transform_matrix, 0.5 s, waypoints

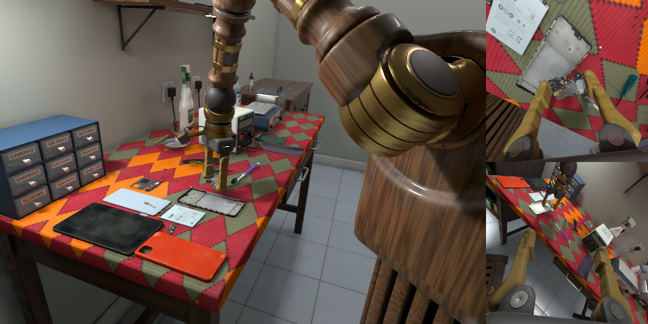R 382 -68 261, 37 84 -39, 91 -25 33, 100. L 449 318 51, 2 4 -100, 99 15 3, 56. Camera -210 549 401, 83 -39 -40, -40 -91 5
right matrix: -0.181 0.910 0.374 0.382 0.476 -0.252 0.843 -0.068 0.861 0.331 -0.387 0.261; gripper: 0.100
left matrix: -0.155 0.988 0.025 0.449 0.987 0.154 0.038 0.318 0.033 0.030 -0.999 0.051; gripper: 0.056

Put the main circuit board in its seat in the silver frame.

right matrix: -0.181 0.910 0.374 0.382 0.476 -0.252 0.843 -0.068 0.861 0.330 -0.387 0.261
left matrix: 0.630 0.771 0.086 0.462 0.766 -0.636 0.089 0.373 0.123 0.010 -0.992 0.045; gripper: 0.051
